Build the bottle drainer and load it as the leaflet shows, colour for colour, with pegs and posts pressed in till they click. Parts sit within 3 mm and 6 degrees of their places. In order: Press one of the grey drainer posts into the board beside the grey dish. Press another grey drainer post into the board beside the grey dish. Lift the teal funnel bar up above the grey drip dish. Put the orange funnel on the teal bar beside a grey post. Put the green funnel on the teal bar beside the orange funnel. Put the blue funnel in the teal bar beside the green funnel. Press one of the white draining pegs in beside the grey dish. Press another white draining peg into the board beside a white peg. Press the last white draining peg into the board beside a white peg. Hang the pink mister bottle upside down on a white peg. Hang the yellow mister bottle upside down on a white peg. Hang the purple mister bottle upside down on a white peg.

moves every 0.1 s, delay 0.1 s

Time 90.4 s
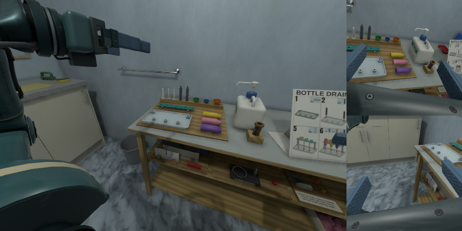C529 R565539278420518557552474581110e616590203 L476501332562517577578493438110e397548311 E533529

hold
R500498500 L500498500e500498500
R500492500e500492500 L500492500e500492500
R500484500e500484500 L500484500e500485500
R500478500e501479501 L500478500e498477498
R500474500e502476503 L500474500e493470491
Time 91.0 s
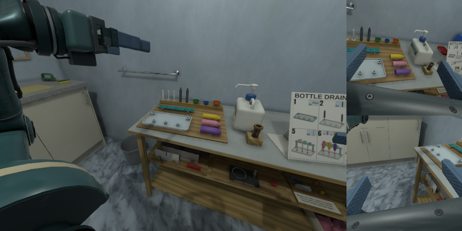C529 R565539278420518557552474581110e616591204 L476501333562517577578493438110e396549310 E533529

R500476500e501477502 L500476500e495474494
R500479500e500479500 L500479499e500479500
R500480500e500480499 L501480500e501480501
R500480500e500480500 L500480500e500480500
R500480500e500480500 L500480500e500480500
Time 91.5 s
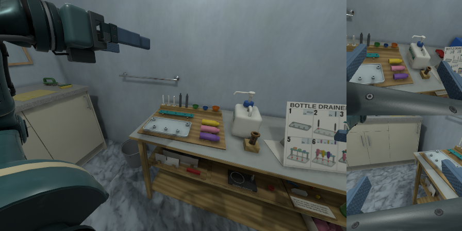C529 R565538278420518557552474581110e616590204 L476500332562517577578493438110e395546308 E533529

R500481500e499481499 L500481500e502482502
R500484500e498482497 L500483500e506486507
R500490500e497488497 L500490500e508493510
hold
hold
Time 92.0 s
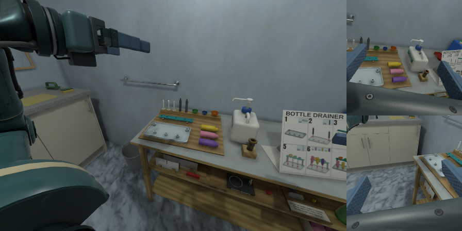C529 R565540278420518557552474581110e616590203 L476502332562517577578493438110e397548311 E533529

hold
hold
hold
hold
B502502501
B504505502
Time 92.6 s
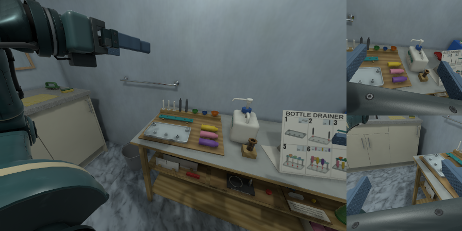C529 R565539278420518557552474581110e616590203 L476501332562517577578493438110e397548311 E533529

B506509503
B507512504
B509515505
B511517506
B514520508
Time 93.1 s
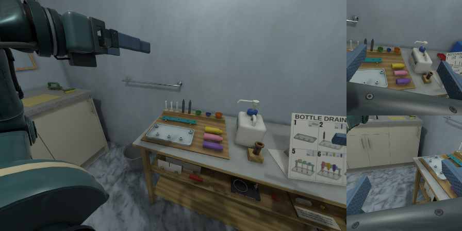C529 R565539278420518557552474581110e616590202 L476501332562517577579493438110e397548310 E533529

B515523509
B517526509
B518527510
B520530511
B521532512
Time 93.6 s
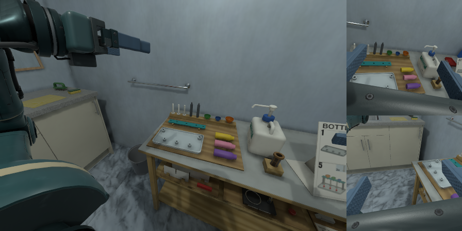C529 R565539278420518557552474581110e616590201 L476501332562517577579493438110e398548310 E533529

B522534512
B522535512
B523536513
B524537514
B525539514
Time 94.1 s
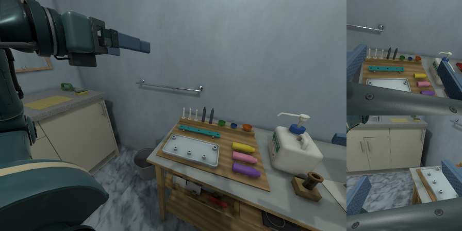C529 R565539278420518557552474581110e617590201 L476501332562517577578493438110e398548309 E533529

B525539514
B525538514
B526539514
B525539514
B525539514
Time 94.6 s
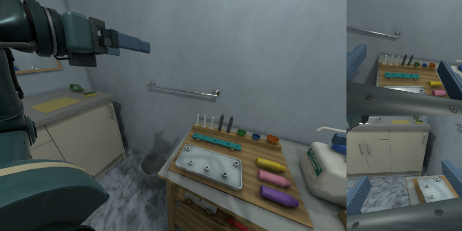C529 R565539278420518557552474581110e616590200 L476501332562517577578493438110e398548309 E533529

B525538514
B524536513
B523535513
B521533512
B521532512
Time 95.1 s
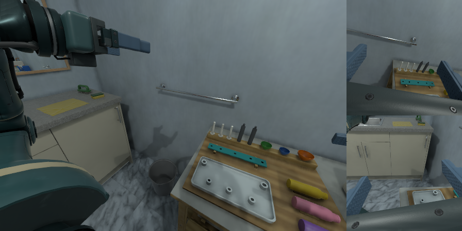C529 R565539278420518557552474581110e617590201 L476501332562517577578493438110e398548309 E533529

B520531511
B518528510
B517526509
B516523509
B514521508
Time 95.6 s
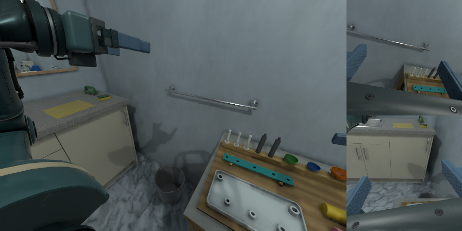C529 R565539278420518557552474581110e616590202 L476501332562517577578493438110e398548310 E533529

B512518507
B510516505
B508513504
B506509504
B504506503
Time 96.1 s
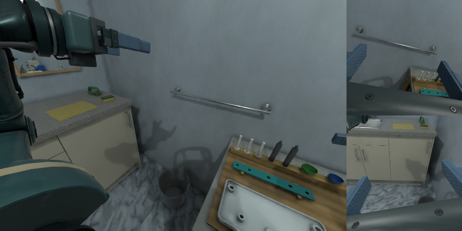C529 R565539278420518557552474581110e616590202 L476501332562517577578493438110e397548310 E533529

B502503501
hold
hold
E498500
E482503
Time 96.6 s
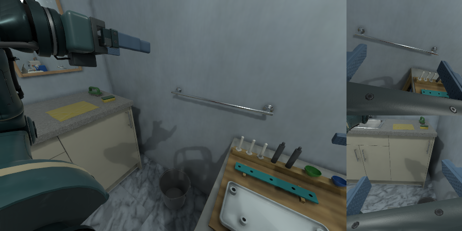C529 R565539278420518557552474581110e616590204 L476501332562517577578493438110e397548311 E533529

E453508
E419514
E392518
E379520
E382519
